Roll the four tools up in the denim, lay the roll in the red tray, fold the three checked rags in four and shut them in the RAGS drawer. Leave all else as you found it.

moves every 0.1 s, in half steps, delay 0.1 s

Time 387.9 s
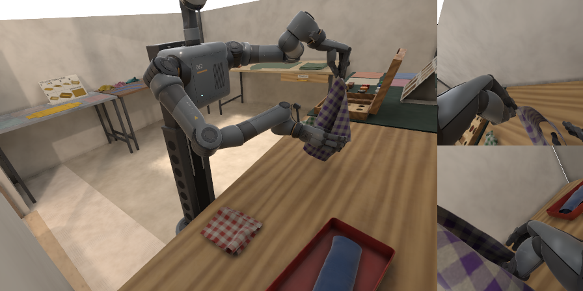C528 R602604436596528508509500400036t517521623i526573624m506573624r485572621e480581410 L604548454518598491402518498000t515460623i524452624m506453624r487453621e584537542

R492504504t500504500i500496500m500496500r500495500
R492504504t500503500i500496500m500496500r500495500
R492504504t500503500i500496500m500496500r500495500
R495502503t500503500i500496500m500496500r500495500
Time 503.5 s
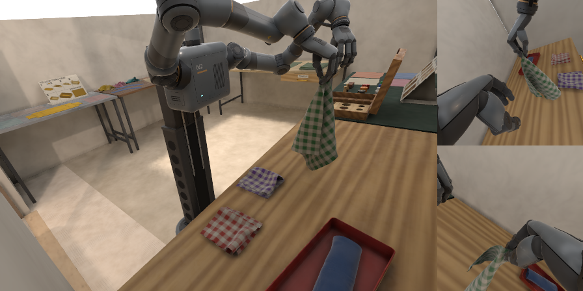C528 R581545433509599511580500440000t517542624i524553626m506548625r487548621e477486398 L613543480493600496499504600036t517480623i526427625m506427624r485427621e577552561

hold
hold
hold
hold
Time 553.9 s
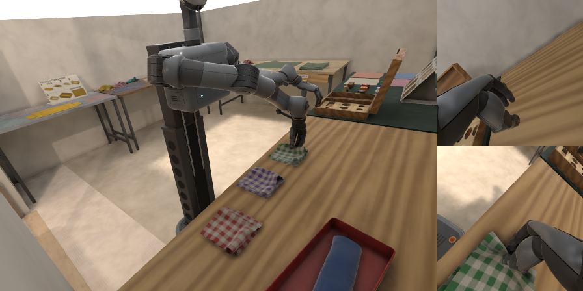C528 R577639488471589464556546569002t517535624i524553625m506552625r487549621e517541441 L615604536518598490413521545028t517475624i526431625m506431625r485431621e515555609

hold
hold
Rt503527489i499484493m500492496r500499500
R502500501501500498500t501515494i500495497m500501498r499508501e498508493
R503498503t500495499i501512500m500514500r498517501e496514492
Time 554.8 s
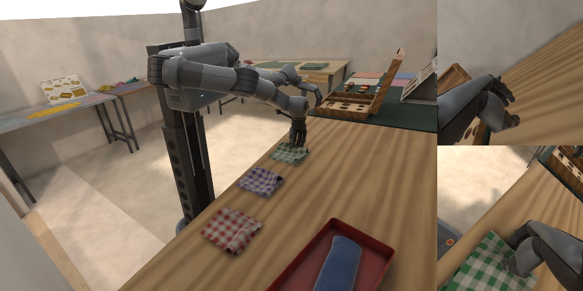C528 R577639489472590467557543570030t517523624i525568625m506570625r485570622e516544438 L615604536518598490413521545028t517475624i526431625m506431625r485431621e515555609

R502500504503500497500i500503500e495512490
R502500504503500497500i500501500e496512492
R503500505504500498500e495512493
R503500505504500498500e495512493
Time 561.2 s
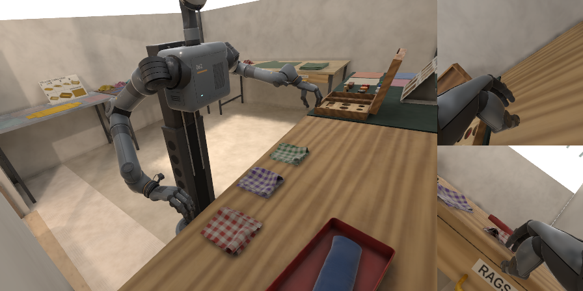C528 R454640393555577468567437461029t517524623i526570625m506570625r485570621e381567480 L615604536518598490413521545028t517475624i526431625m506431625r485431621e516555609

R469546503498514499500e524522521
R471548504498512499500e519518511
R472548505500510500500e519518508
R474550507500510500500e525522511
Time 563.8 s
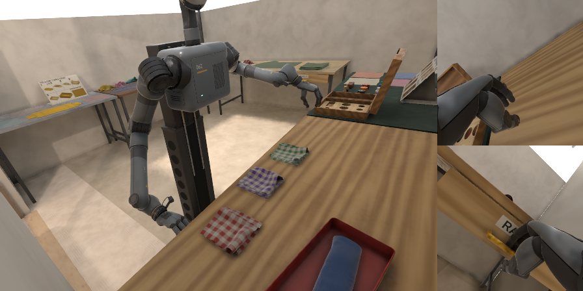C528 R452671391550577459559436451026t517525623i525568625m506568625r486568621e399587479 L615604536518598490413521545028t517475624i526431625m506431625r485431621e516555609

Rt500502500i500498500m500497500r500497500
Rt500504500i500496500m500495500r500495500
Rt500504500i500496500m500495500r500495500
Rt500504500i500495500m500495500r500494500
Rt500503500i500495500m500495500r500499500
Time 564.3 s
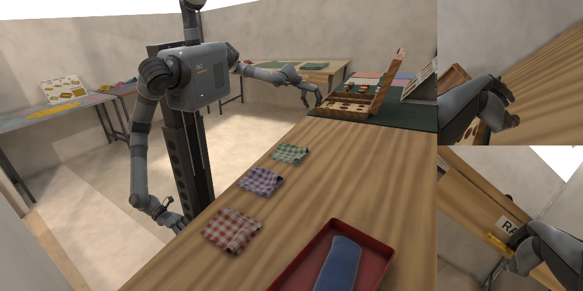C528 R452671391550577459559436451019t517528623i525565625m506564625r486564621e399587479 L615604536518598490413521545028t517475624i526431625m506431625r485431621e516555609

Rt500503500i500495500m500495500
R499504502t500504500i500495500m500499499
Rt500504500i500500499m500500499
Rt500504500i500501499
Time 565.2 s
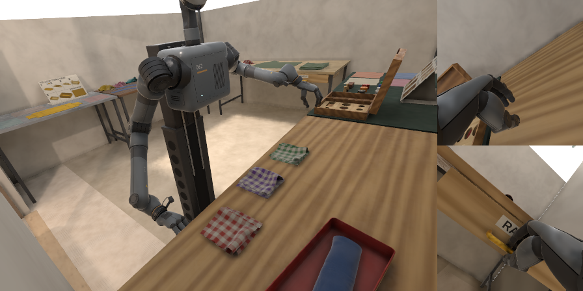C528 R452671391550577459559436451008t517538623i525562625m506562625r486564621e399587479 L615604536518598490413521545028t517475624i526431625m506431625r485431621e516555609

Rt500505498i500495499m500497499r500498499
Rt502520491i499486496m500493497r500495498
Rt505533481i498479492m500488495r501493498
Rt506536478i498478490m500487494
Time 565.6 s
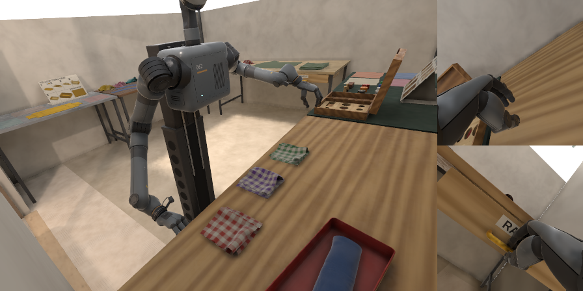C528 R452672391550577459559436451000t517543622i525559624m506560624r486563621e399587479 L615604536518598490413521545028t517475624i526431625m506431625r485431621e516555609

Rr501493498
Rt507532480r501493498
Rt507531481m500492496
Rr500493498
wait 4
R493492505
R489492509e489490507
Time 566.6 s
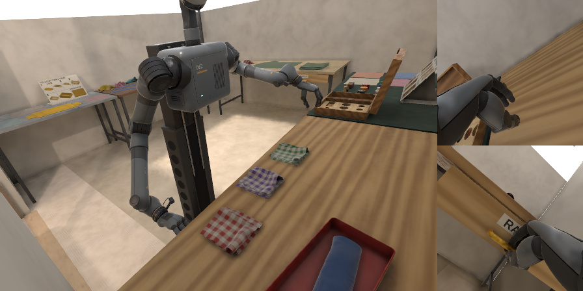C528 R452673391550577460559436451000t516546621i524557623m506556623r486560621e400588478 L615604536518598490413521545028t517475624i526431625m506431625r485431621e516555609

R483492514
R476492519t507532480i498480491m500491496
R471490522
R468490525
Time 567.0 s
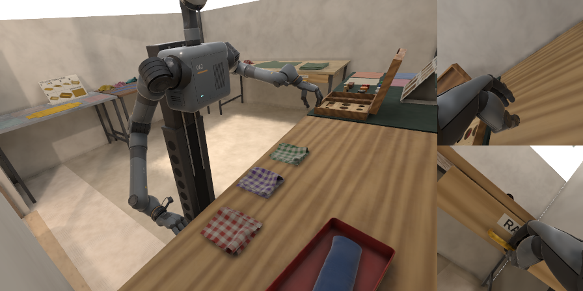C528 R450673392550577460559436451000t516547621i524558624m506556623r486561621e399587479 L615604536518598490413521545028t517475624i526431625m506431625r485431621e515555609

R468492525
R467492527
R464490530
R463490532
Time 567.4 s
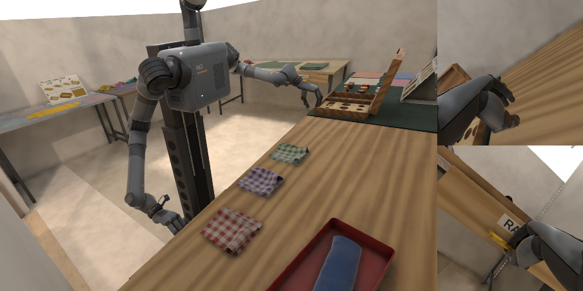C528 R445673396550577460559436451000t516547621i524558624m506556623r486561621e398585481 L615604536518598490413521545028t517475624i526431625m506431625r485431621e516555609

R460492532e489480519
R459492533
R456492536
R455492538
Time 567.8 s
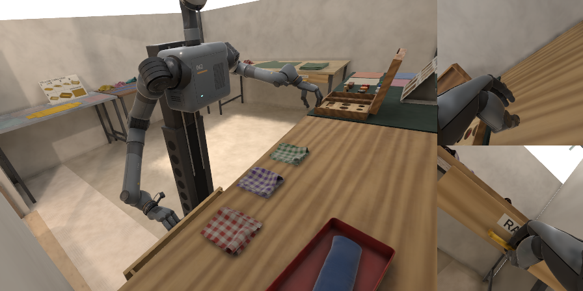C528 R439673402550577460559436451000t516547621i524558624m506556623r486561621e397583484 L615604536518598490413521545028t517475624i526431625m506431625r485431621e516555609

R454492539
R452492541
R448492543e487478518
R447492544
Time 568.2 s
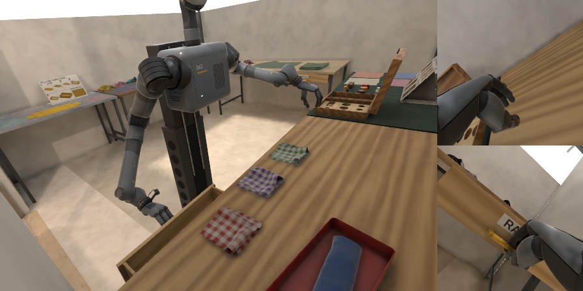C528 R430673408550577460559436451000t516547621i524558624m506556623r486561621e397581487 L615604536518598490413521545028t517475624i526431625m506431625r485431621e516555609

R444492547
R444492547
R452492541
R463492532
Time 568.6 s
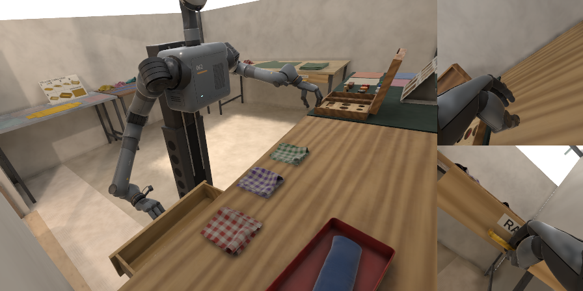C528 R421673416550577460559436451000t516547621i524558624m506556623r486561621e395579489 L615604536518598490413521545028t517475624i526431625m506431625r485431621e516555609

R476492522
hold
hold
hold
R486492514
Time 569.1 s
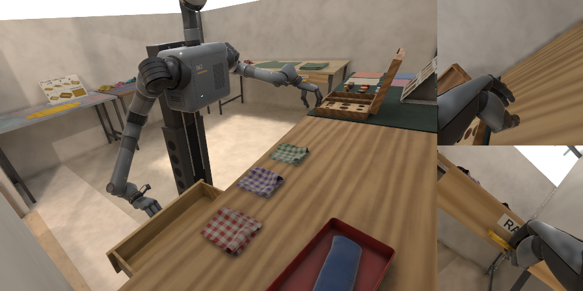C528 R418673418550577460559436451000t516547621i524558624m506556623r486561621e395578490 L615604536518598490413521545028t517475624i526431625m506431625r485431621e516555609

R480492517499500502500
R474492525
R468494528e490486505
R466494531
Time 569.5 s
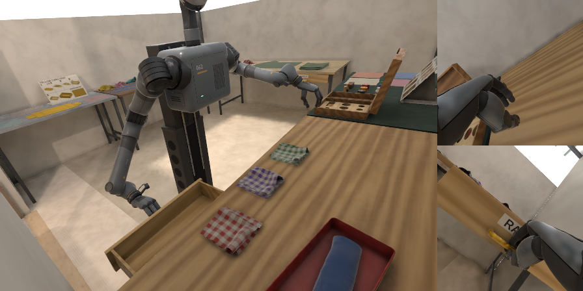C528 R415673420549577460560436451000t516547621i524558624m506556623r486561621e395578490 L615604536518598490413521545028t517475624i526431625m506431625r485431621e516555609

R466494531
R466496531502500501500
R466496531
R466496531
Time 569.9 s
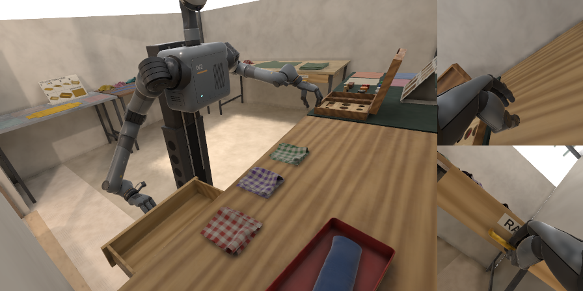C528 R410673425549578461560437451000t516548620i525558624m506556623r486561621e394577490 L615604536518598490413521545028t517475624i526431625m506431625r485431621e516555609

R466496531i498478490m500491495
R470496527
R475496523
hold
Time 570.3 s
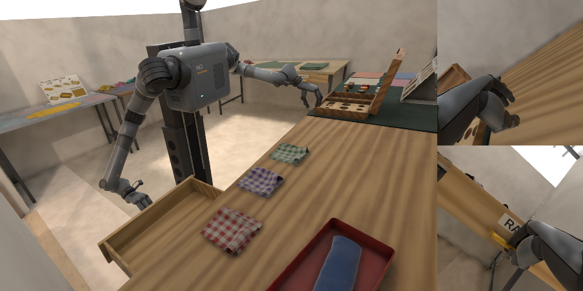C528 R405673429549578461560437451000t516548620i524558624m506556623r486560621e393576489 L615604536518598490413521545028t517475624i526431625m506431625r485431621e516555609

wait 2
Rt505523487i499483493m500493497r500495498
Rt502508496i500494498m500498499r500498499
Rt500499500i500501500m500501500r500501500
Rt500499500m500501500r500501500
Rt500499500i500501500m500501500r500501500
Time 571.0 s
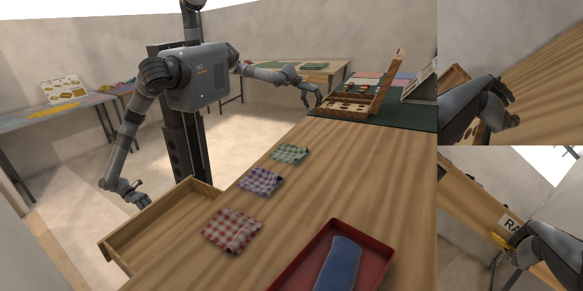C528 R404673429549578461560437451000t516546621i525561624m506558624r486562622e393576489 L615604536518598490413521545028t517475624i526431625m506431625r485431621e516555609

Rt500498500i500500499m500501499r500501499
Rt500491501i500504500m500505499r500504499
Rt501481502i501510500m500511499r499509499
Rt501483502i501511499m500511499r499508499
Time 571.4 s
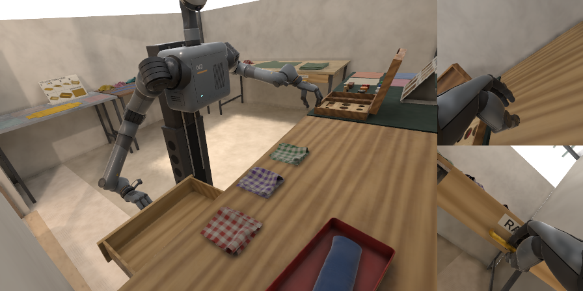C528 R404673430549578461560437451003t516543621i525564624m506562624r486566622e393576490 L615604536518598490413521545028t517475624i526431625m506431625r485431621e516555609

Rt501488502i501508500m500509500r499506499
Ri500501500r500501500
R501502498i500496501m500498501r500497500
R503500497t500499500i500495500m500495500r500495500
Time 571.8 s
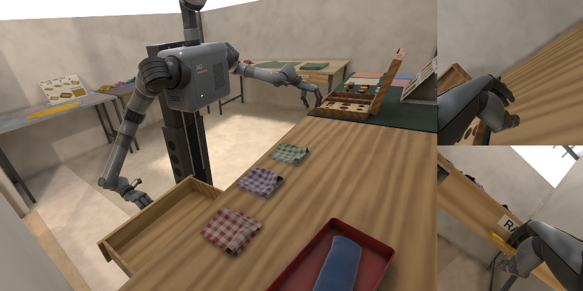C528 R403672431549578460560437451032t517525624i526573624m506574624r485574621e393576490 L615604536518598490413521545028t517475624i526431625m506431625r485431621e516555609

R505500497 L499502502
Rm500498500 L500502500
R501500498
hold
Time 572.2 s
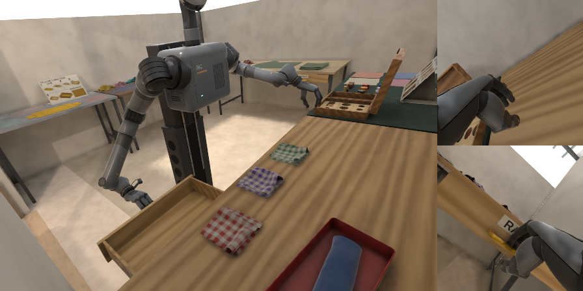C528 R404672430549578460560437451028t517525623i526569624m506569624r485569620e393576490 L615604536518598490413521545028t517475624i526431625m506431625r485431621e515555609

R501500498
hold
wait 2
R499500502
R495496503
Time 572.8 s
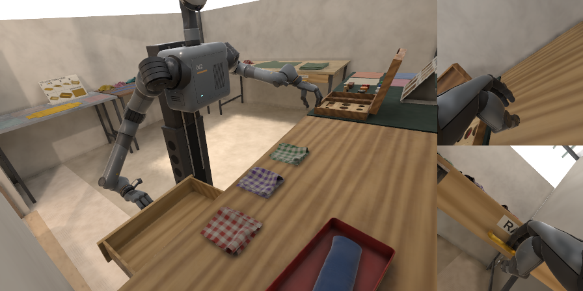C528 R404671430549578460560437451028t517525623i526569624m506569624r485569620e393575491 L615604536518598490413521545028t517475624i526431625m506431625r485431621e516555609

R491490508
R489486509
R489484509
R489484507e492480509
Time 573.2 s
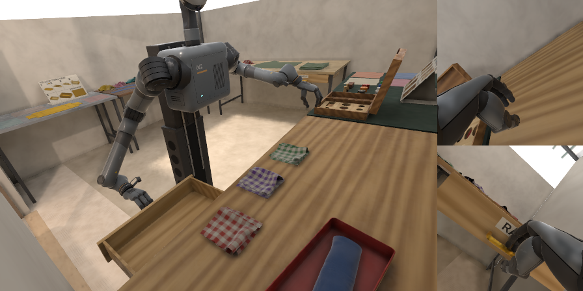C528 R403669431549578460560437451028t517525623i526569624m506569624r485569620e393574492 L615604536518598490413521545028t517475624i526431625m506431625r485431621e516555609

R490482505500498503500
R490482502502496504500
R487480494505488507500
R485478487508478512500
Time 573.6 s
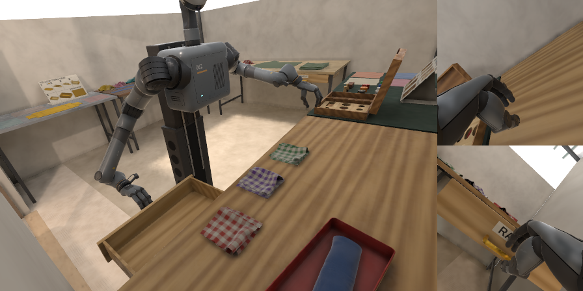C528 R401665432548579462562438451028t517525623i526569624m506569624r485569620e391569494 L615604536518598490413521545028t517475624i526431625m506431625r485431621e516555609

R481476482510472516500e483480496
R482476477511470517500e496494499
R484472476510472516500e497500497 L500502500
R485468477507472516500e493494496
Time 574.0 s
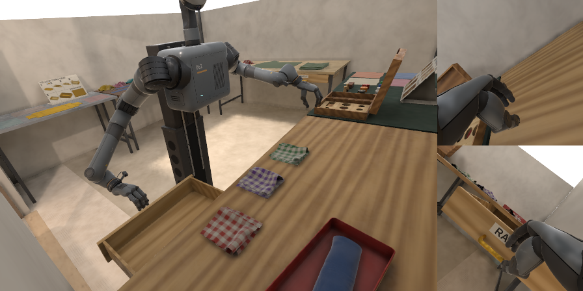C528 R397661430546585474574447459028t517525623i526569624m506569624r485569620e387566493 L615604536518598490413521545028t517475624i526431625m506431625r485431621e516555609

R485464474506472515500e488492493
R486460470504474514500e486492488
R492458469504474514500e488494487
R499458473504474511500e488494487
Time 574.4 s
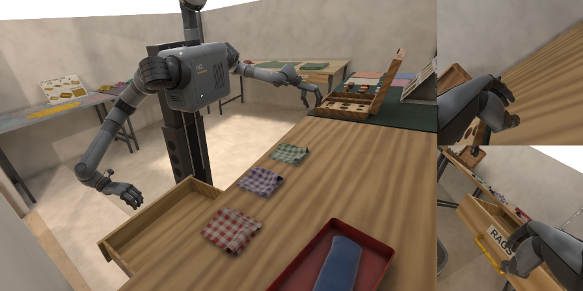C528 R393652424539592489588460475028t517525623i526569624m506569624r485569620e385564492 L615604536518598490413521545028t517475624i526431625m506431625r485431621e515555609

R509462476502474510500e489496488
R521464478501474508500e492496491
R536464473501474508500e491494489
R550466466501476508500e496508483
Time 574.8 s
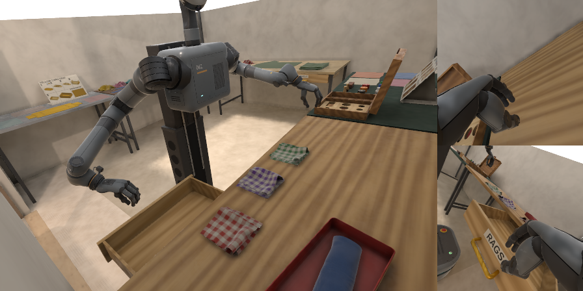C528 R395643419532595498594468493028t517525623i526569624m506569624r485569620e383563489 L615604536518598490413521545028t517475624i526431625m506431625r485431621e516555609

R560468459499476507500e500520479
R567470455499476507500e503532471
R567472455499478507500e506536465
R567474457499480507500e513542463
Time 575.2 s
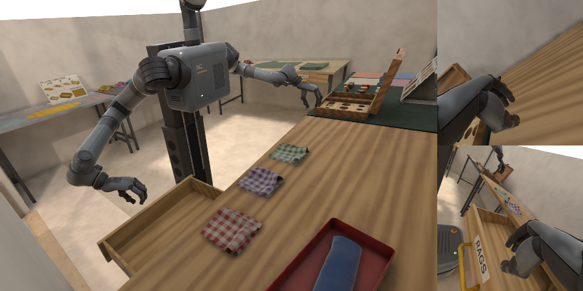C528 R407636411526596503596474511028t517525623i526569624m506569624r485569620e382567484 L615604536518598490413521545028t517475624i526431625m506431625r485431621e516555609

R566476462499482507500e515542463
R568476466498482506500
R571476468498484506500
R574478471498484506500
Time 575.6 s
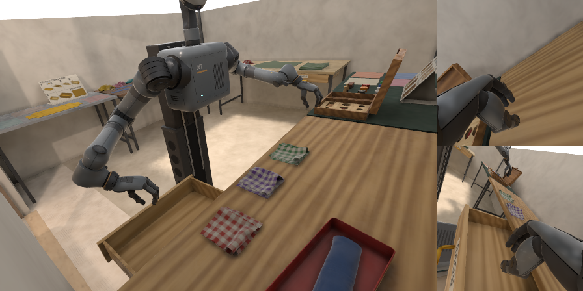C528 R421630402520598506595479525028t517525623i526569624m506569624r485569620e384575476 L615604536518598490413521545028t517475624i526431625m506431625r485431621e515555609

R579480472498484506500
R580482473498486506500
R580484476496486507500
R579488478496486507500e500510435
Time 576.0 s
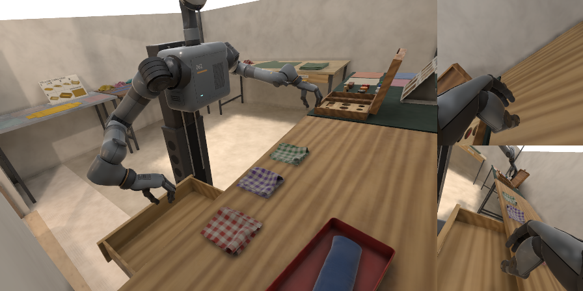C528 R438625396514599506592484536028t517525623i526569624m506569624r485569620e384578464 L615604536518598490413521545028t517475624i526431625m506431625r485431621e515555609

R578492479496484505500e502508429
R575496482496484505500
R577500484495482506500
R583504486495480506500
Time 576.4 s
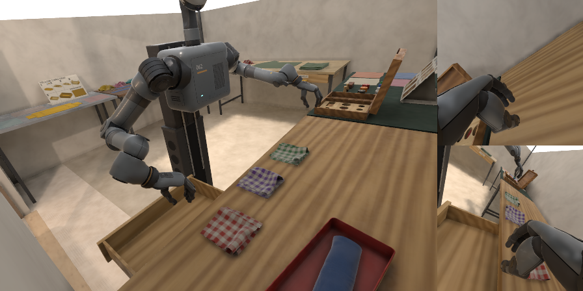C528 R454623392508600505588490547028t517525623i526569624m506569624r485569620e385580449 L615604536518598490413521545028t517475624i526431625m506431625r485431621e516555609

R587506487495480506500
R586506488495480506500
R584506490495480506500
R582506493495480506500
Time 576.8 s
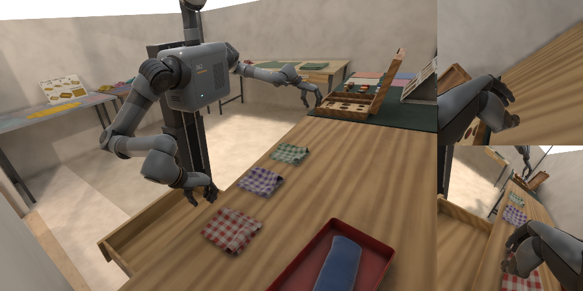C528 R472624389502600502580497560028t517525623i526569624m506569624r485569620e392584432 L615604536518598490413521545028t517475624i526431625m506431625r485431621e515555609

R578508495493480505500
R570510494493482505500
R562510495495486503500
R551512496496490502500
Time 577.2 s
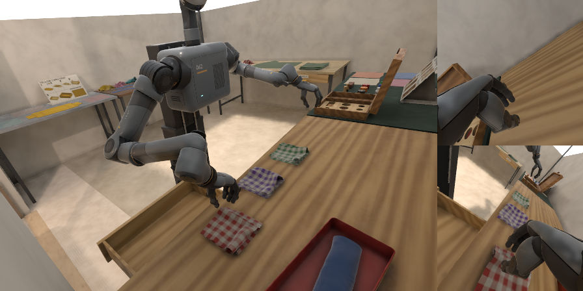C528 R487625387498600499571502571028t517525623i526569624m506569624r485569620e404585417 L615604536518598490413521545028t517475624i526431625m506431625r485431621e515555609

R539516497497492500500
R532520496497494500500
R527526496499494502500
R523530498
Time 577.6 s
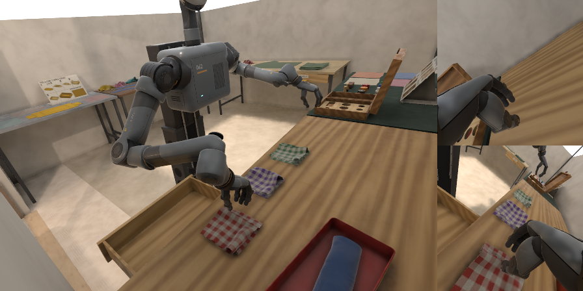C528 R498628386496600496565506576028t517525623i526569624m506569624r485569620e412586412 L615604536518598490413521545028t517475624i526431625m506431625r485431621e516555609

R515528497498498499500e517510504
R508522499
R503512500
hold
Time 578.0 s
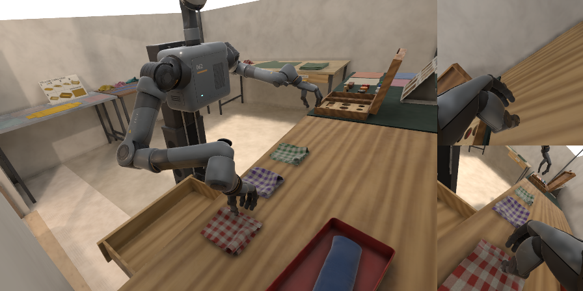C528 R502634385496600495563507577028t517525623i526569624m506569624r485569620e416588411 L615604536518598490413521545028t517475624i526431625m506431625r485431621e515555609

hold
R500508500t500496500i500503500m500503500r500503500
R500514500i500504500m500504500r500504500
R500518500
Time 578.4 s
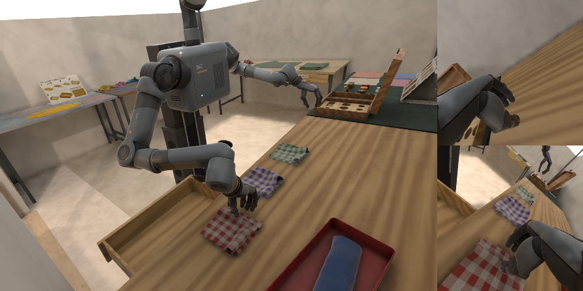C528 R502635385496600495563507577031t517523623i526571624m506571624r485571621e416588412 L615604536518598490413521545028t517475624i526431625m506431625r485431621e516555609

R502520501
R502522501
R501520498
R501518498
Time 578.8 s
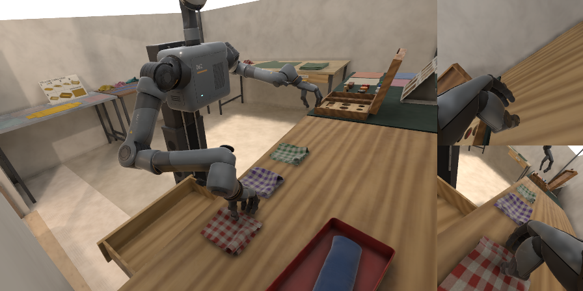C528 R502639385496600495563507577036t516521623i526573624m506573624r485573621e417589412 L615604536518598490413521545028t517475624i526431625m506431625r485431621e515555609

R500516500
R500512500
R500508500
hold
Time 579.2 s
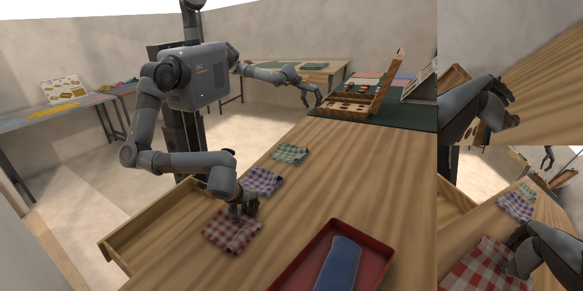C528 R502641385496600495563507577036t516521623i526573624m506573624r485573621e417589412 L615604537518598490413521545028t517475624i526431625m506431625r485431621e515555609

hold
Rt500503500i500499501m500498500r500498500
Rt500506500i499493500m500495500r500496500
R498508499i500496500
Rt500505500i500495500m500495500r500496500
Rt500504500i500495500m500495500r500496500
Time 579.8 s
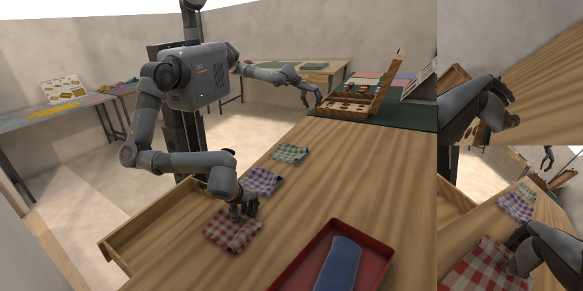C528 R503641385496600495563506577028t516525624i526570625m506569624r485570621e417589412 L615604537518598490413521545028t517475624i526431625m506431625r485431621e515555609

Rr500496500
Rt501501500i500499500m500499500r501494500
Rt501505499i500497499m500499500r501494500
Rt501510498i500495499m500497499
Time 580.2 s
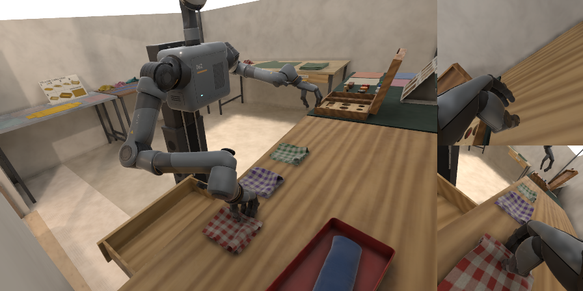C528 R503641385496600495563506577022t516527624i525567625m506565625r486565621e417589412 L615604537518598490413521545028t517475624i526431625m506431625r485431621e515555609

hold
Ri500496499
Rt501506498i500497499r500498500
R497506500t501504499m500498500
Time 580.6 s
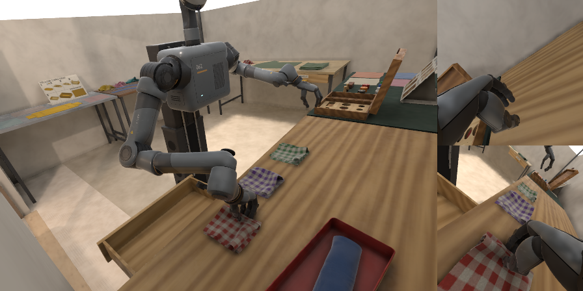C528 R502641385496600495563507577014t517533623i525563624m506563624r486561621e417589412 L615604536518598490413521545028t517475624i526431625m506431625r485431621e515555609

Rt500503499
Rt500501500m500499500
R497506500i500500501
Rt500499501i500501501
R498506499t500498501r500499500
hold
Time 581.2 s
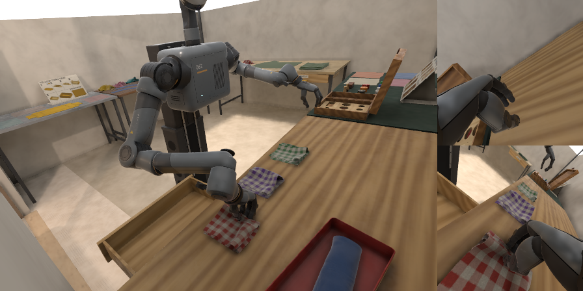C528 R502641385496600495563507577010t517535622i525561624m506562624r486559621e417589412 L615604537518598490413521545028t517475624i526431625m506431625r485431621e516555609

Rr500498500
Rt500497501
hold
Ri500502501
Rt500499500i500501500m500499500
Rt501506498i500496499m500497499
R498506499t501514495i499492497m500495498
Rt502519493i499489497m500494498
hold
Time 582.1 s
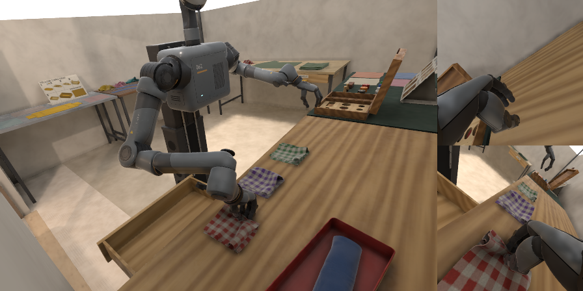C528 R502641385496600494563507577005t517538621i525559623m506560623r487557621e417589412 L615604536518598490413521545028t517475624i526431625m506431625r485431621e515555609

Rm500496499
Rt503514494i499491497m500496499r500499500
Rt503515494m500495499r500498500
Ri499490497
Rr500498500
R497504500t503516493m500495498
Ri499489496
R498504499m500495498r500499500
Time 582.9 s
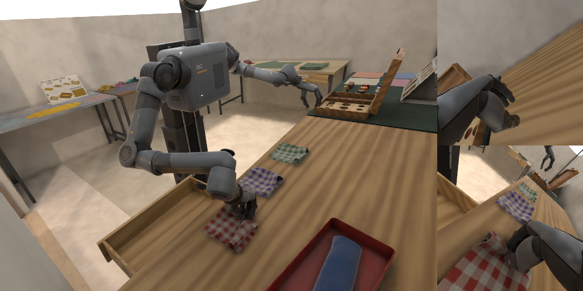C528 R502641385496600495563507577000t517541621i524558624m506557623r487555621e417589412 L615604537518598490413521545028t517475624i526431625m506431625r485431621e515555609

hold
R498502499
R500498500
R498490499
R498482499
R498476499
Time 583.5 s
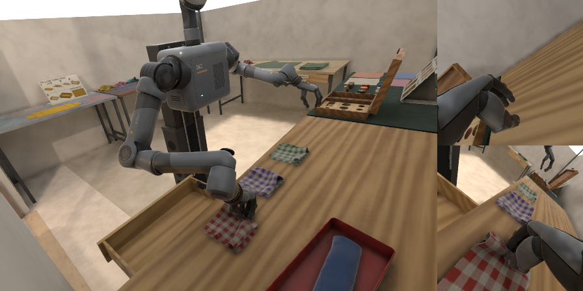C528 R502640385496600495563507577000t517541621i524557624m506557623r487554621e417589412 L615604536518598490413521545028t517475624i526431625m506431625r485431621e515555609

R498472499
R497468497
R497464495
R494460492
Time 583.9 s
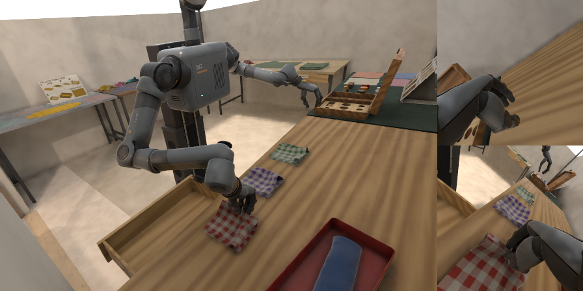C528 R501634384496600495563507577000t517541621i524557624m506557623r487554621e416587411 L615604536518598490413521545028t517475624i526431625m506431625r485431621e516555609

R489454491
R485448487
R480446483
R479446482t503517494
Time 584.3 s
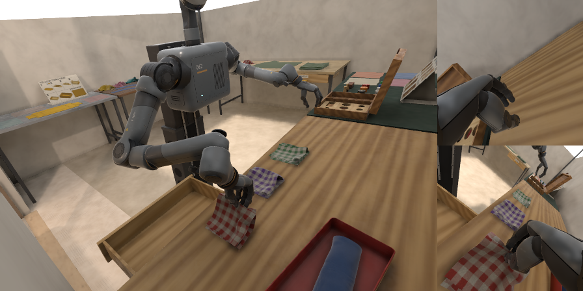C528 R499623382496600495563507577000t517541621i524557624m506557623r487554621e414585409 L615604536518598490413521545028t517475624i526431625m506431625r485431621e516555609

R477448481
R474450481m500494498r500499500
R470454485500500503500t503517493i499488496m500493498e479470482
R465458489r500499500e469464484
